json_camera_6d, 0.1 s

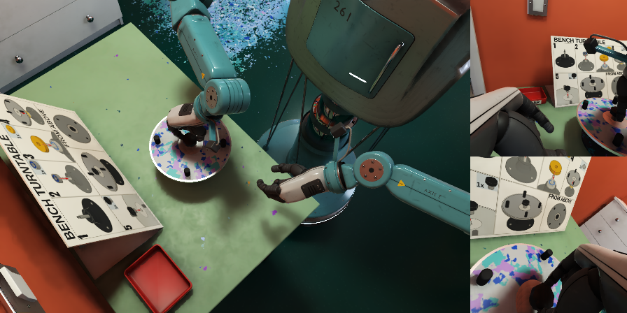R -109 -44 876, 5 45 89, -93 -30 20, 15, tips 6 26 123, 15 68 125, 6 45 63. L 74 43 804, -53 -18 83, 71 -63 32, 17, tips 16 -25 124, 15 -70 126, 7 -44 74. Base. Camera 899, 4 -41 -91
{"right": {"position": [-0.109, -0.044, 0.876], "rotation": [-0.357, 0.843, -0.402, -0.933, -0.300, 0.201], "gripper": 0.015, "thumb": [0.006, 0.026, 0.123], "index": [0.015, 0.068, 0.125], "middle": [0.006, 0.045, 0.063]}, "left": {"position": [0.074, 0.043, 0.804], "rotation": [-0.466, -0.758, -0.456, 0.710, -0.629, 0.318], "gripper": 0.017, "thumb": [0.016, -0.025, 0.124], "index": [0.015, -0.070, 0.126], "middle": [0.007, -0.044, 0.074]}, "base": [0.000, 0.000, 0.000]}

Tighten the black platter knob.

{"right": {"position": [-0.108, -0.043, 0.876], "rotation": [-0.364, 0.842, -0.399, -0.930, -0.305, 0.206], "gripper": 0.017, "thumb": [0.006, 0.025, 0.123], "index": [0.015, 0.068, 0.125], "middle": [0.006, 0.044, 0.063]}, "left": {"position": [0.075, 0.043, 0.804], "rotation": [-0.466, -0.758, -0.457, 0.710, -0.629, 0.318], "gripper": 0.017, "thumb": [0.016, -0.025, 0.124], "index": [0.015, -0.069, 0.126], "middle": [0.007, -0.043, 0.074]}, "base": [0.000, 0.000, 0.000]}
